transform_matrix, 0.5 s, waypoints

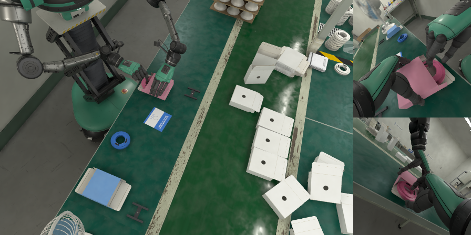R 429 39 37, 46 17 -87, 81 31 49, 20, tips 15 23 124, 15 72 125, 7 44 65, -10 42 57, -22 41 51. L 514 68 37, -11 -9 -99, -25 97 -6, 96, tips 15 18 120, 21 -112 122, 5 -108 125, -13 -107 122, -28 -106 101. Base. Camera 1061 -484 1039, -30 41 -86, 74 67 6
right matrix: -0.351 0.815 0.462 0.429 0.936 0.307 0.170 0.039 -0.004 0.492 -0.870 0.037; gripper: 0.020; thumb: 0.015 0.023 0.124; index: 0.015 0.072 0.125; middle: 0.007 0.044 0.065; ring: -0.010 0.042 0.057; little: -0.022 0.041 0.051
left matrix: -0.961 -0.253 -0.111 0.514 -0.244 0.965 -0.095 0.068 0.131 -0.064 -0.989 0.037; gripper: 0.096; thumb: 0.015 0.018 0.120; index: 0.021 -0.112 0.122; middle: 0.005 -0.108 0.125; ring: -0.013 -0.107 0.122; little: -0.028 -0.106 0.101
base: 0.000 0.000 0.000

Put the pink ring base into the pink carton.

right matrix: -0.350 0.629 0.694 0.456 0.937 0.234 0.260 0.050 0.001 0.741 -0.672 0.043; gripper: 0.028; thumb: 0.016 0.017 0.124; index: 0.015 0.076 0.125; middle: 0.006 0.043 0.074; ring: -0.010 0.040 0.066; little: -0.021 0.039 0.060
left matrix: -0.960 -0.252 -0.122 0.512 -0.244 0.967 -0.078 0.070 0.137 -0.045 -0.990 0.030; thumb: 0.012 0.007 0.124; index: 0.021 -0.106 0.124; middle: 0.004 -0.104 0.126; ring: -0.012 -0.103 0.123; little: -0.028 -0.106 0.102
